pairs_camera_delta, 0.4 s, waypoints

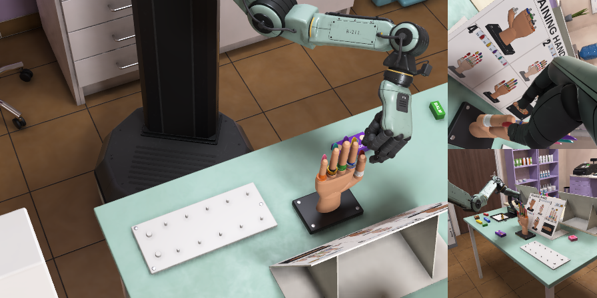R 339 -1 1712, -48 61 63, 21 78 -59, 16, tips 20 32 148, 20 81 150, 8 53 90, -13 48 80. Base. Camera 1562, 1 -61 -79

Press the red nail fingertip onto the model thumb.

position x=+1 y=-36 z=-8 rotation rx=+3.2 ry=+11.0 rz=-8.2 grip=-1 thumb thumb_x=+0 thumb_y=-1 thumb_z=+0 index index_x=+0 index_y=+0 index_z=+0 middle middle_x=+0 middle_y=-1 middle_z=+0 ring ring_x=+0 ring_y=+0 ring_z=-1
